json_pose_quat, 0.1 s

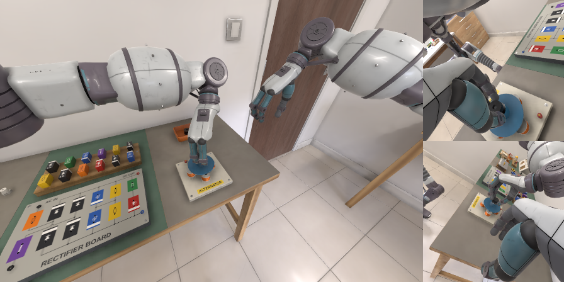R 619 -392 181, 0 0 -100, -2 100 0, 60, tips 21 18 153, 30 98 155, 5 99 154. L 589 -115 95, -1 -1 -100, 89 -45 0, 22, tips 26 -33 154, 30 -79 155, 6 -73 153. Base. Head -20 39. Camera 255 -30 433, 73 -27 -63, -35 -94 0
{"right": {"position": [0.619, -0.392, 0.181], "rotation": [0.000, -0.012, 1.000, -0.001], "gripper": 0.060, "thumb": [0.021, 0.018, 0.153], "index": [0.030, 0.098, 0.155], "middle": [0.005, 0.099, 0.154]}, "left": {"position": [0.589, -0.115, 0.095], "rotation": [0.000, 0.851, 0.526, -0.005], "gripper": 0.022, "thumb": [0.026, -0.033, 0.154], "index": [0.030, -0.079, 0.155], "middle": [0.006, -0.073, 0.153]}, "base": [0.000, 0.000, 0.000], "head": [-0.354, 0.677]}

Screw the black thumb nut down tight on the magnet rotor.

{"left": {"rotation": [0.001, 0.828, 0.561, 0.001], "gripper": 0.023, "thumb": [0.025, -0.033, 0.154], "index": [0.030, -0.080, 0.155], "middle": [0.006, -0.074, 0.153]}}
